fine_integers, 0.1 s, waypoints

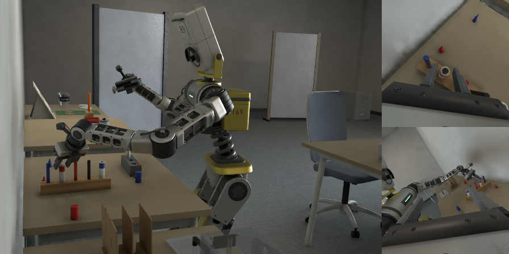R 373 -251 363, 8 99 -7, 94 -9 -32, 110. L 623 156 105, 39 -55 -74, -82 -58 0, 37. Base. Camera 447 1745 547, -19 -97 -18, -98 18 4
37283,-25132,36325,-14524,-9565,-9926,11000,62250,15624,10550,23636,-12203,9096,3695,0,0,0

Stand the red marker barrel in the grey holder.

37307,-25060,36336,-14537,-9555,-9949,11000,62237,15626,9730,23628,-12177,9125,3695,3,5,6
